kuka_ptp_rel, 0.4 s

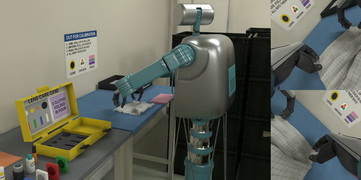R joints 46 37 -65 112 14 -74 67, 493 -136 855, 8 4 -100, 100 3 8, 22, tips 15 27 125, 21 64 125, 4 65 125. L joints 64 28 -84 101 22 -65 69, 512 48 854, 7 -6 -100, -97 24 -8, 19, tips 15 -30 124, 21 -64 125, 4 -64 125. Torso joints 326. Base. Camera -439 1684 1462, 44 -86 -26, -89 -46 1

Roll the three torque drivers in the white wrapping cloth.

R: PTP_REL {A1 0.12, A2 -0.14, A3 0.02, A4 0.35, A5 0.30, A6 -1.03, A7 0.05}
R: GRIP(31.4)
R: SET_thumb({thumb_x 0.0, thumb_y -6.0, thumb_z -0.3})
R: SET_index({index_x 0.0, index_y 5.9, index_z 0.0})
R: SET_middle({middle_x 0.0, middle_y 5.6, middle_z 0.0})
L: PTP_REL {A1 0.22, A2 -0.02, A3 -0.01, A4 0.37, A5 0.37, A6 -0.79, A7 -0.19}
L: GRIP(30.3)
L: SET_thumb({thumb_x 0.8, thumb_y 5.6, thumb_z 0.0})
L: SET_index({index_x 0.0, index_y -6.2, index_z 0.0})
L: SET_middle({middle_x 0.0, middle_y -6.0, middle_z 0.0})
